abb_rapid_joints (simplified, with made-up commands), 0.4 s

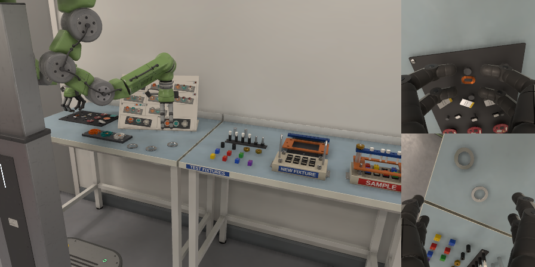R joints 30 -36 76 71 123 145 65, 372 -366 135, 0 0 -100, 89 46 0, 126, tips 18 -74 147, 18 74 147, -18 74 147, -18 -74 147. L joints 18 25 18 49 143 114 -64, 577 357 29, 0 -1 -100, 99 -15 0, 31, tips 19 23 131, 18 -23 131, -18 -23 130, -18 23 131. Torso joints 765. Base. Camera -878 -1041 612, 87 35 -36, 38 -92 1
T_ROB_R: MoveAbsJ [30.2,-35.9,76.1,71.1,122.6,144.6,64.7], v10, fine, tool0;
T_ROB_R: g_MoveTo 126.1;
T_ROB_R: Set_thumb [18.4,-73.8,146.7];
T_ROB_R: Set_index [18.4,73.7,146.7];
T_ROB_R: Set_middle [-18.4,73.7,146.7];
T_ROB_R: Set_ring [-18.4,-73.7,146.7];
T_ROB_L: MoveAbsJ [18.0,25.4,18.2,49.3,142.8,113.9,-64.3], v10, fine, tool0;
T_ROB_L: g_MoveTo 30.6;
T_ROB_L: Set_thumb [18.7,23.2,130.9];
T_ROB_L: Set_index [18.4,-23.4,130.8];
T_ROB_L: Set_middle [-18.4,-23.0,130.4];
T_ROB_L: Set_ring [-18.4,23.3,130.6];
Set_torso [764.9];
Set_base [0.0,0.0,0.0];

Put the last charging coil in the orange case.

T_ROB_L: MoveAbsJ [17.9,25.5,17.8,49.1,143.1,113.3,-64.1], v10, fine, tool0;
T_ROB_L: g_MoveTo 30.7;
T_ROB_L: Set_thumb [18.7,23.4,130.9];
T_ROB_L: Set_index [18.4,-23.5,130.7];
T_ROB_L: Set_middle [-18.4,-23.1,130.3];
T_ROB_L: Set_ring [-18.4,23.4,130.5];
Set_base [-0.1,0.0,0.0];
